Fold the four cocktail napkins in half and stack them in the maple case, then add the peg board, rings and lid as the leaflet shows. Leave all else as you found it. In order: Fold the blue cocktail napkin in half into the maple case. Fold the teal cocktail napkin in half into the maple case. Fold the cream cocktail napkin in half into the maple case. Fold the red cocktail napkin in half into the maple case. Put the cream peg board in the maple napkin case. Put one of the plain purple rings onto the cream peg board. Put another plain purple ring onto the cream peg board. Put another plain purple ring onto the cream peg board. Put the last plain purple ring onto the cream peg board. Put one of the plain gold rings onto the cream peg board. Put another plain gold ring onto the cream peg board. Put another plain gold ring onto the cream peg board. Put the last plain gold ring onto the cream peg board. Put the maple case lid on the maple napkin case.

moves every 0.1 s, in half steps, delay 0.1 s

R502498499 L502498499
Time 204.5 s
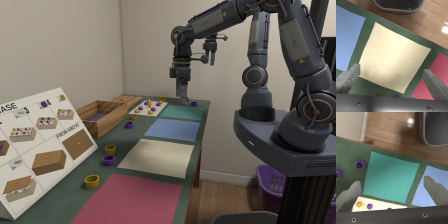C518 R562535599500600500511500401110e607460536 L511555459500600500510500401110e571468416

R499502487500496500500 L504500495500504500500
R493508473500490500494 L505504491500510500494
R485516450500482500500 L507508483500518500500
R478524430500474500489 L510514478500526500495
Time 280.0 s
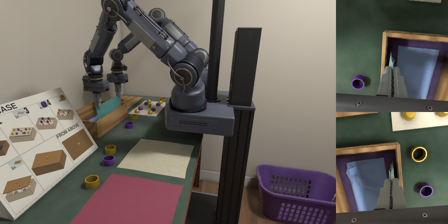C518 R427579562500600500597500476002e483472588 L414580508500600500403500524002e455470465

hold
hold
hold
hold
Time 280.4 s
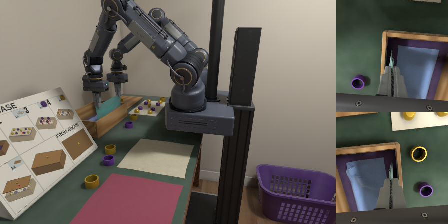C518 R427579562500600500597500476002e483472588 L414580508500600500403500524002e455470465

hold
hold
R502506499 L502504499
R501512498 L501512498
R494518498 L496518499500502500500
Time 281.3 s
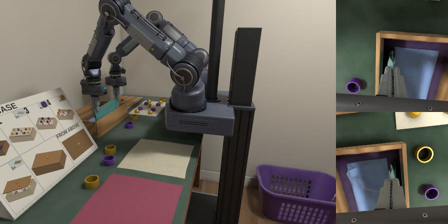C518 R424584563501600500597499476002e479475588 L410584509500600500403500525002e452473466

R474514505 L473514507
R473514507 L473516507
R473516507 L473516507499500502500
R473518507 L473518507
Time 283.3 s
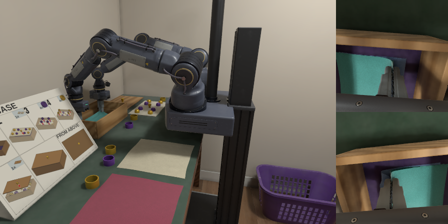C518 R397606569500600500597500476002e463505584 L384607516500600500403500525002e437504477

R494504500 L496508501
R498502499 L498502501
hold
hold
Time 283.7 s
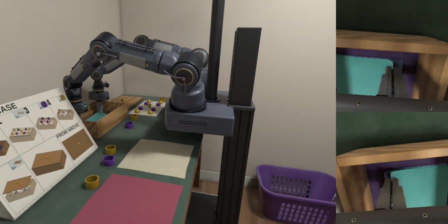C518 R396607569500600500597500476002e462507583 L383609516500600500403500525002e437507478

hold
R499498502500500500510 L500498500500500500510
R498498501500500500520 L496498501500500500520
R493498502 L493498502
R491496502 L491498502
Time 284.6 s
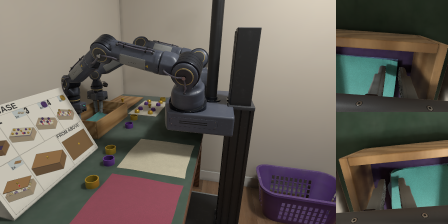C518 R393607570500600500597500476022e461509582 L381608516500600500403500525022e437509479

R500464500 L500464500
R502450499500500500503 L502450499500500500503
R507436498 L505436497
R509432498 L509432498
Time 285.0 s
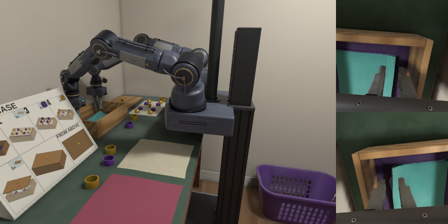C518 R393599570500600500597500476022e462506582 L380600517500600500403500525022e437505478

R513444497 L513444497
R516460496500500500507e511476511 L516458496500500500504
R522462494 L522458494
R529456493 L529448493
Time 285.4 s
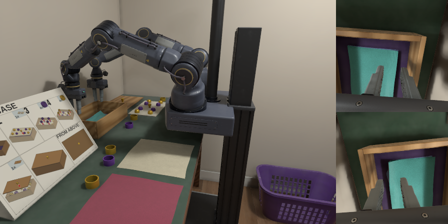C518 R396589569500600500597500476029e465497584 L382590516500600500403500525029e440496476

R538454490 L538448490
R545460488498500499505 L543456487500500500505
R553466488 L551466487
R558474487 L556474486
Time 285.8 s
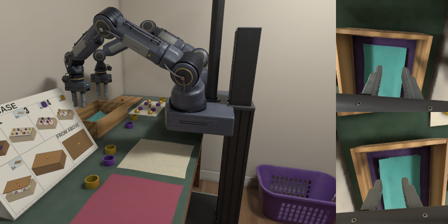C518 R403580567500600500597500476034e471488586 L390580514499600500403499525034e444485472

R558480487 L556478486
R549484487500500500503 L547482486501500498503
R538488492 L536488491
R524490494 L525492492
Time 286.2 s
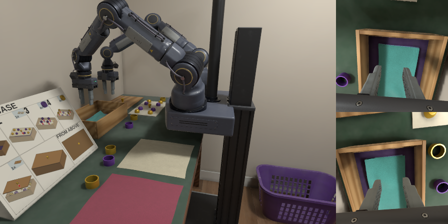C518 R414576565500600500597500476037e477479588 L400576511500600500403500525037e449476468

R513496497
hold
R502500499
hold
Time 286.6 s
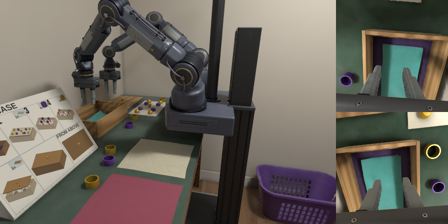C518 R416576565500600500597500476037e479476589 L402576511500600500403500525037e451474466

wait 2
B498502500
B491507500
L504498499 B480514499
B470522499
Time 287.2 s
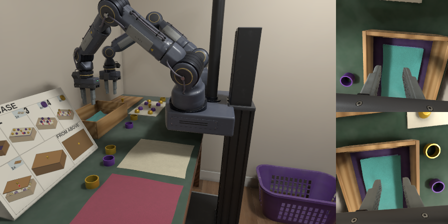C518 R416576564500600499597500476037e480476587 L403576510501600500403500525037e452474465

B461529499
B453535499
B449539498
B447540498
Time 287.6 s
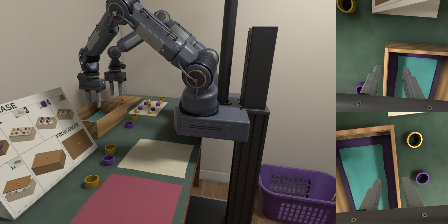C518 R429576550500600499597500475037e492476573 L415576496500600500403500525037e464474451

B446541498
B446540499
B451537499
B456532499
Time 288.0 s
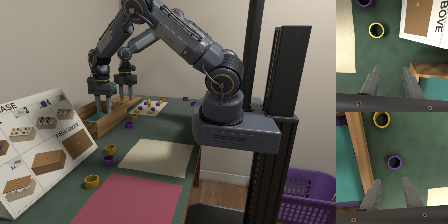C518 R446576529500600500597500475037e510476553 L432576475500600500403500526037e481474431

B465527499
B474519499
B485511499
R501500504
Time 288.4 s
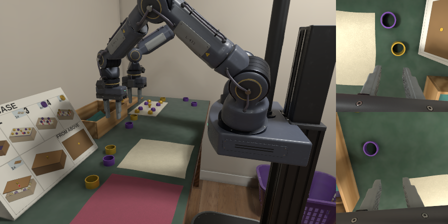C518 R459575514500600500597500474037e522477538 L444576460500600501403500526037e492474416

hold
hold
hold
hold
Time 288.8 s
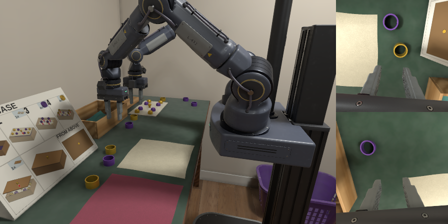C518 R459576514500600499597500474037e523476537 L445576460500600500403500526037e494474415

R515500490 L515500490
R529504479 L529504479
R548508461 L548508461
R562510449 L562508449
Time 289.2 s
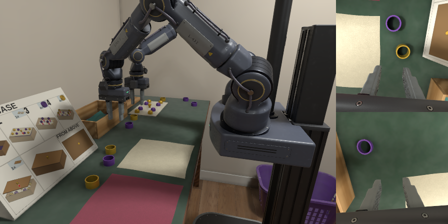C518 R462576511500600499597500474037e524475536 L448576458500600500403500526037e495473413

R568512442 L570510443
R570512443 L572510441
R569510445 L571512445500498500500
R570512443 L572512443
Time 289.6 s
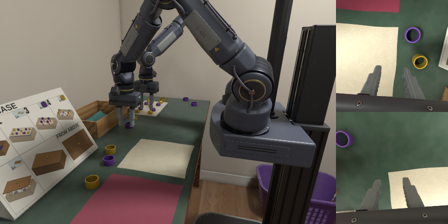C518 R475579501500600500597500474037e527470532 L461579447500600500403500526037e501466406

R569510445 L569510445
R569512445 L570510443
R562510449 L564510449
R554510455 L555510457
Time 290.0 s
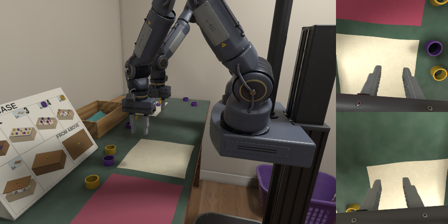C518 R489581489500600500597500474037e529465526 L475581436500600501403500525037e508460400

R543506466500498500500 L542506468
R529504479 L529504479
hold
hold
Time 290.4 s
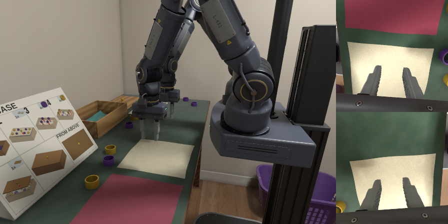C518 R498583482500600500597500475037e529463520 L484583428500600501403500525037e512458397

R502498501 L501498502
hold
hold
hold
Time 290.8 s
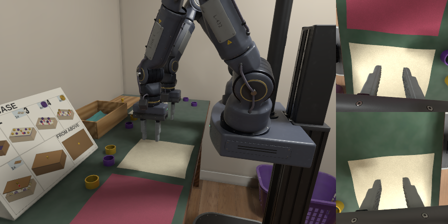C518 R498583481500600500597500475037e530463520 L484583428500600500403500525037e512458397

R500514500 L502512501
R499530502 L502530501
R501552502 L500552500
R501566504 L500566500
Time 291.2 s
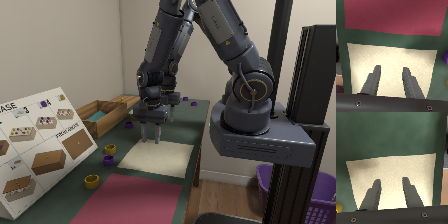C518 R498587481500600500597500475037e528465519 L484587428500600500403500525037e510459398

R501576504 L502574501
R499576504 L502576501
R501576502 L502576501498498501500
R501572502 L502572501
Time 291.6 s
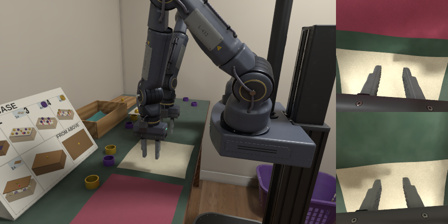C518 R498603482500600500597500475037e519473513 L484603428500600500403500525037e499468406

R501554502 L502554501
R502532501 L501532498
R502512501502500501500 L502512501
hold
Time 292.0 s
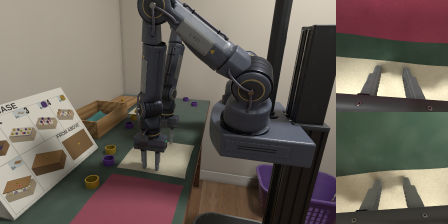C518 R498613482500600500597500475037e514481508 L484613428500600499403500524037e492477416

R502500501 L502498501
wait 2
R502500501 L502500501
R502502501 L502502501
R502504501 L502502501
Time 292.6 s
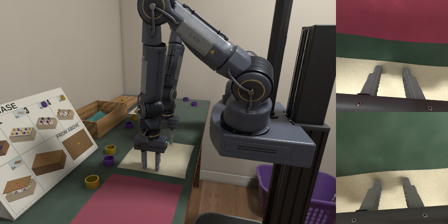C518 R498613482500600501597500475037e513482507 L484613428500600499403500524037e492477417

L502502501
R502502501 L502502501
R502502501 L502504501
R502504501 L502504501
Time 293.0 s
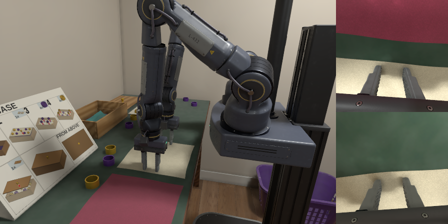C518 R498614482500600501597500475037e513482506 L484614428500600499403500524037e491478418

R502504501
L502504501
hold
L502502501
R502502501500500500493 L502502501500500500493
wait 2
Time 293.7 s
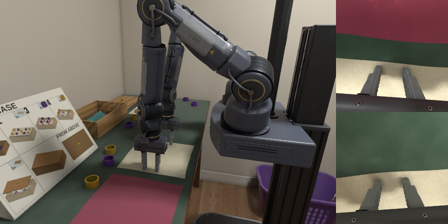C518 R498614482500600501597500475037e513483506 L484614428500600499403500524037e491478418

hold
hold
hold
R502502501500502500495 L502502499500500500495
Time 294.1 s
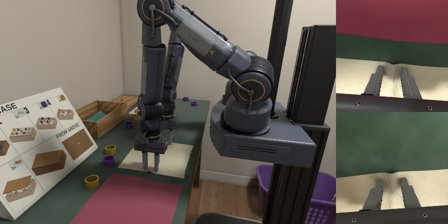C518 R498614482500600501597500475030e513483506 L484614428500600499403500524030e491478418

hold
R502502501500500500495 L502502499500500500495
hold
R502504501500500500495 L502502501500500500494
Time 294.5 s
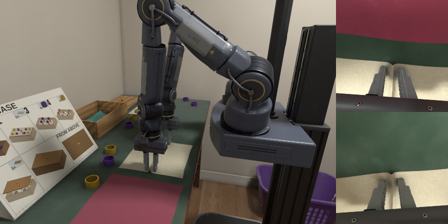C518 R498614482500600501597500475021e513483506 L484614428500600499403500525021e491478418

hold
R502502501500500500494 L502502501500500500495
hold
R502502501498500499497 L502502501500500500496
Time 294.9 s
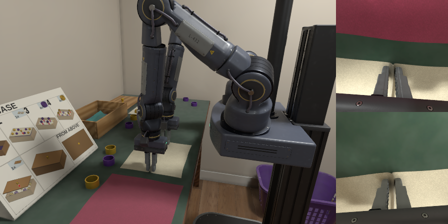C518 R498614482500600501597500475011e513483506 L484614428500600499403500525011e491478418

hold
R502502501500500500495 L502502499500500500495
hold
R502504501
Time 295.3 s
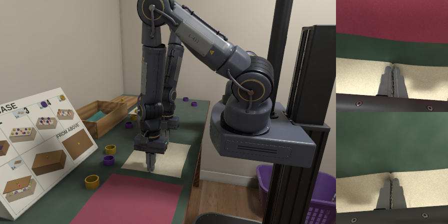C518 R498614482501600500597500475002e513483507 L484614428500600500403500525002e491478418

hold
R502502501
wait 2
R502490501 L502490499
R502474501 L502474499
R502452501499500502500 L504452501
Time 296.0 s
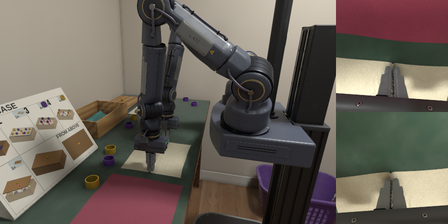C518 R497613482500600501597500475002e513482507 L484613428500600500403500525002e491478417

R504436501 L504436501
R504428501 L502428501501500498500
R504428501498500499500 L502428501
R499430502 L502428501
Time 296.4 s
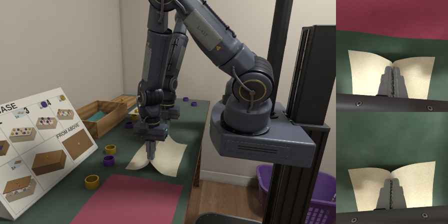C518 R498600482500600500597501475002e519474512 L484600428500600500403500525002e498469408

R499430502 L500430500
R499428502 L498430501
R497430503 L497430503
R490434512 L489432509
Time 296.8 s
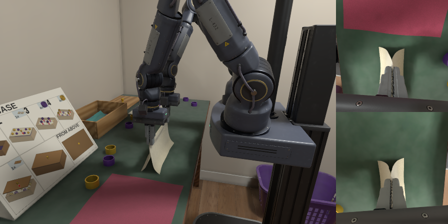C518 R497586483500600499597500475002e527466519 L484586428501600500403501525002e508460399

R484438519 L481436517
R477444525 L474444526
R469448531 L469450531
R465454536 L463454535
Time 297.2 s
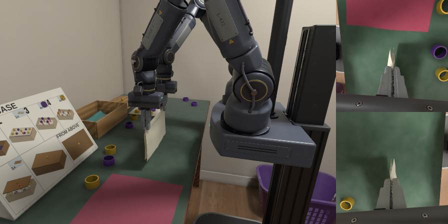C518 R493573486500600499597500475002e534461525 L479573432501600500403501525002e515456395

R462462539 L460462539
R457472542 L456472540
R452478545 L452480545
R452486545 L450486544
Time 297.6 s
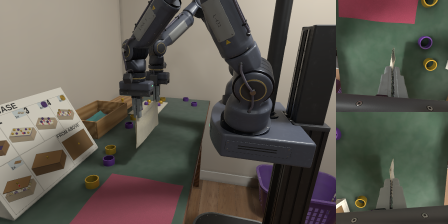C518 R485566494500600499597500475002e537460530 L471566440501600500403501525002e514456398

R449488548 L448488546
R450490546 L450488546
R449488548 L450490546
R455490543 L453490543
